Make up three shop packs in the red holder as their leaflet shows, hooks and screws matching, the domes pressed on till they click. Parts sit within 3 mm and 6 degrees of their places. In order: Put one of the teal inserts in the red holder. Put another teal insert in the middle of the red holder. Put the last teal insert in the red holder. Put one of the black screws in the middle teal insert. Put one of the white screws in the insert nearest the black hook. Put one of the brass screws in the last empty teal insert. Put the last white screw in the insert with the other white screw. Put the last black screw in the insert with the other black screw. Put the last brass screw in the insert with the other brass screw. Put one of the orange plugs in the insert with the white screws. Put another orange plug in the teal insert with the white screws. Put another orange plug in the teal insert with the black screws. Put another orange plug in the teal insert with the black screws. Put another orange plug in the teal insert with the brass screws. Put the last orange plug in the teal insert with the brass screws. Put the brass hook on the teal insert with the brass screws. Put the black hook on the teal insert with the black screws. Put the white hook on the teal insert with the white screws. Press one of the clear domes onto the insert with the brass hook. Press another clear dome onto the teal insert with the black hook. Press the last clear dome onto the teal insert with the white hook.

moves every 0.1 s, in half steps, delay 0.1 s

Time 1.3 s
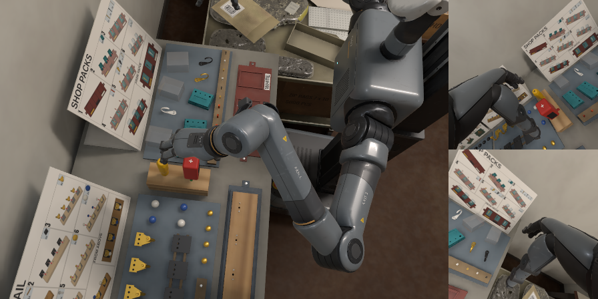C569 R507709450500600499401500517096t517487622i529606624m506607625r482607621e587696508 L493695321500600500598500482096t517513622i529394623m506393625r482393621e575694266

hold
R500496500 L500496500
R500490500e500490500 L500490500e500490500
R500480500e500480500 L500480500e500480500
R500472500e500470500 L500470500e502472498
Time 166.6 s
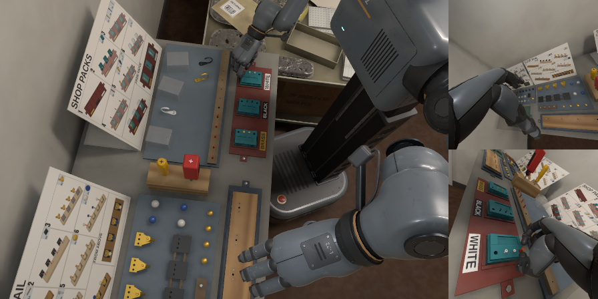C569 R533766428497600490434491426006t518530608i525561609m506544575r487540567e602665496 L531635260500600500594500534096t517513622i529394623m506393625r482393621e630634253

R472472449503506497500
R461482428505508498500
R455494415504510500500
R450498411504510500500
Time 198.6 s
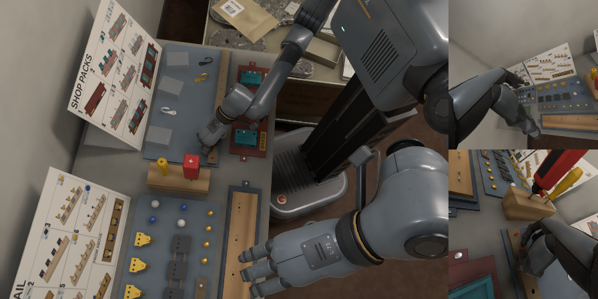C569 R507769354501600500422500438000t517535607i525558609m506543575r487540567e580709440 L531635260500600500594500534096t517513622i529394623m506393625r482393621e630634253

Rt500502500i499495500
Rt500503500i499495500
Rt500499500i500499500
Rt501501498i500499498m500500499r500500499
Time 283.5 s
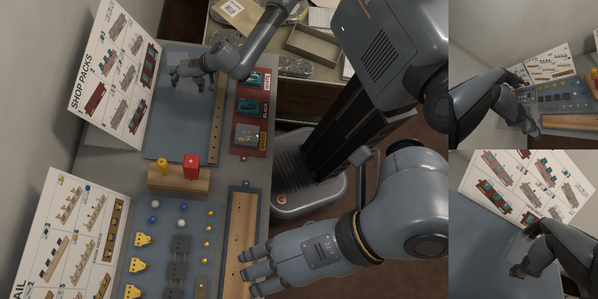C569 R491756403498600500404498526071t517503624i528591625m506592624r486542556e573698467 L531635260500600500594500534096t517513622i529394623m506393625r482393621e630634253

R599480480500490500500e547488528
R599480480501490498500
R599480481501490498500
R599480480501492498500
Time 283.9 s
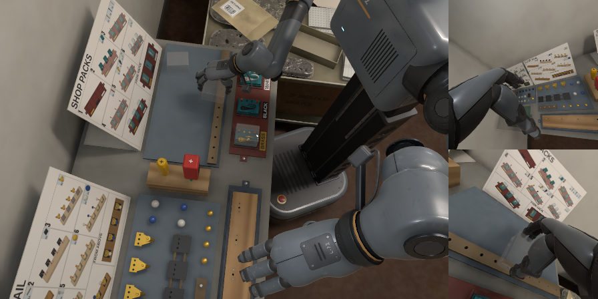C569 R513751399498600500402498519071t517503624i528591625m506592624r486542556e584696473 L531635260500600500594500534096t517513622i529394623m506393625r482393621e630634253

R599478480501492498500e545486517
R597480481500490500500e541484517
R590488482500490500500e537486514
R564516488499494497500e526492505
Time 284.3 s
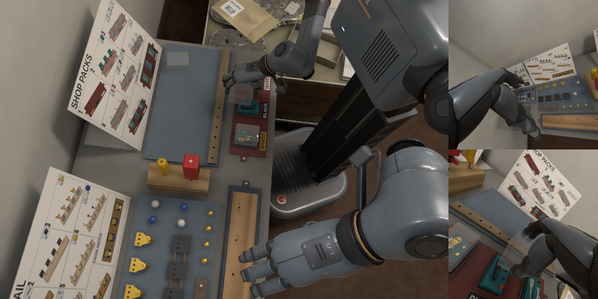C569 R534746395497600500401497512071t517503624i528591625m506592624r486542556e594693476 L531635259500600500594500534096t517513622i529394623m506393625r482393621e630634253

R534544494e513498499
R513548499e503502497
R503538499
R498524499
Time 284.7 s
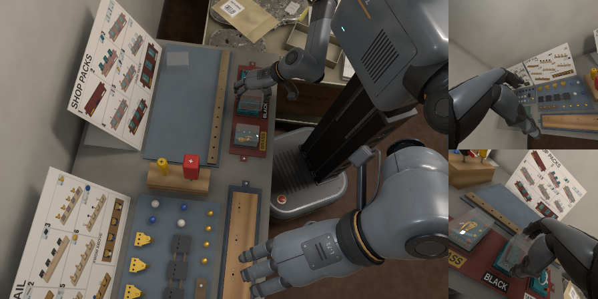C569 R539755394498600499401498511071t517503624i528591625m506592624r486542556e596693475 L531635260500600500594500534096t517513622i529394623m506393625r482393621e630634253

R500512500
hold
R500502500
hold
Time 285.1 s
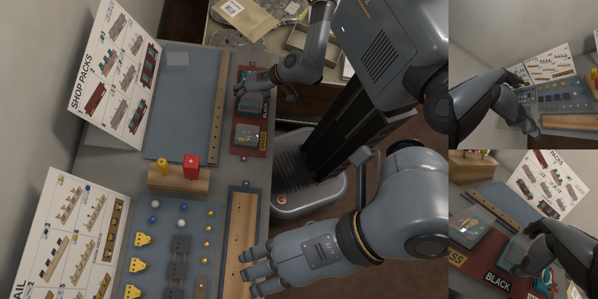C569 R539757394498600499401498511071t517503624i528591625m506592624r486542556e595693475 L531635260500600500594500534096t517513622i529394623m506393625r482393621e630634253

hold
hold
R498500499
R496502499502502501500
R498504499
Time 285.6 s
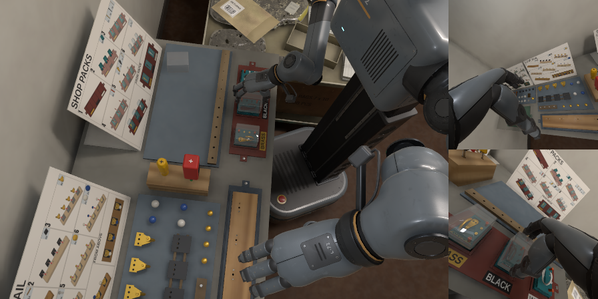C569 R538757394498600500401498512071t517503624i528591625m506592624r486542556e595694474 L531635260500600500594500534096t517513622i529394623m506393625r482393621e630634253

R500506500
R499508502
R499508502
R500510500
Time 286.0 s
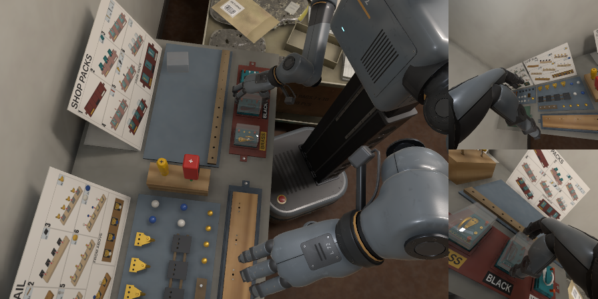C569 R538759394498600500401498512071t517503624i528591625m506592624r486542556e595694474 L531635259500600500594500534096t517513622i529394623m506393625r482393621e630634253

R500508500
R500504500
hold
hold
R500506500
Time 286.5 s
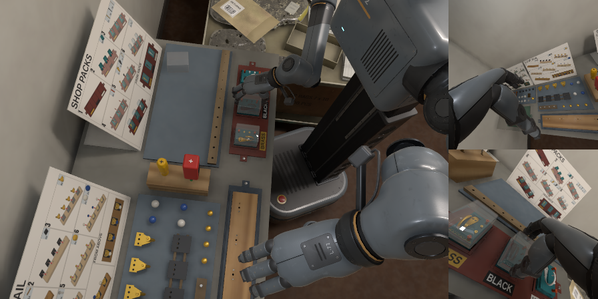C569 R538760394498600500401498512071t517503624i528591625m506592624r486542556e595694474 L531635259500600500594500534096t517513622i529394623m506393625r482393621e630634253

R500510500
R502514501
R502520501
R501524503
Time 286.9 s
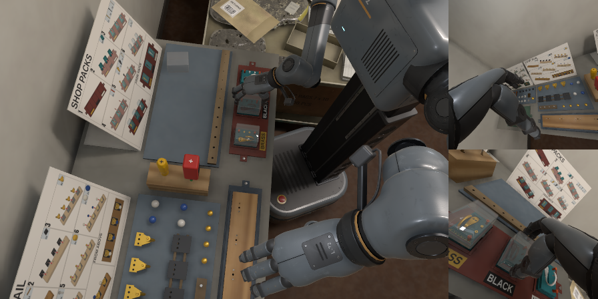C569 R538761393497600500401497512071t517503624i528591624m506591624r486542556e595694474 L532635260500600500594500534096t517513622i529394623m506393625r482393621e630634253

R501526503t503540494m500481498r500501500
R502526501
hold
hold
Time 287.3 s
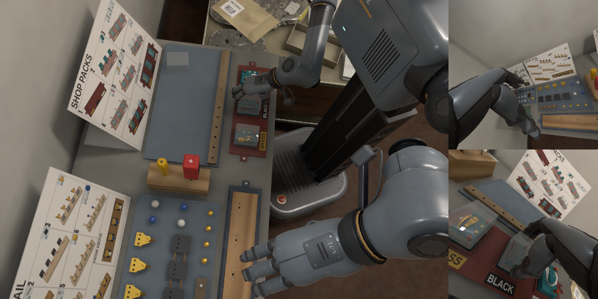C569 R538761393497600500401497513071t516503623i528591624m506591624r486543556e595695473 L532635260500600500594500534096t517513622i529394623m506393625r482393621e630634253

R503520503
R503514503
R502508501
R502504501t502531497i499485500m500486499
